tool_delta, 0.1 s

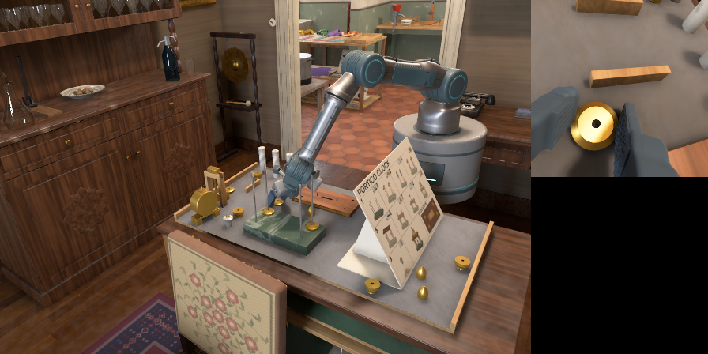R 14 765 1326, -25 75 61, 88 -8 46, 39. Base. Camera 796, -3 45 89, 100 6 0

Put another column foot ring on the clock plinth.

R513500484500500498490 B500500500
